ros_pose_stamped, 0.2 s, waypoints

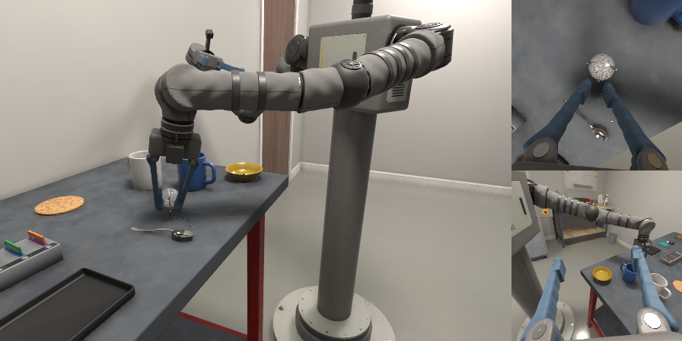R 382 -262 310, 10 98 -17, 96 -5 26, 124. L 730 80 29, 11 -19 -98, -91 37 -17, 22. Camera 943 701 318, -56 -77 -32, -81 58 1
right_pose: {position: {x: 0.3825, y: -0.2620, z: 0.3100}, orientation: {x: -0.493, y: -0.584, z: -0.531, w: 0.367}}
right_gripper: {position: 0.1240}
left_pose: {position: {x: 0.7300, y: 0.0805, z: 0.0293}, orientation: {x: 0.550, y: -0.828, z: 0.110, w: 0.007}}
left_gripper: {position: 0.0217}

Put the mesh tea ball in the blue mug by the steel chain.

left_pose: {position: {x: 0.7280, y: 0.0754, z: 0.0193}, orientation: {x: 0.550, y: -0.828, z: 0.110, w: 0.008}}
left_gripper: {position: 0.0137}
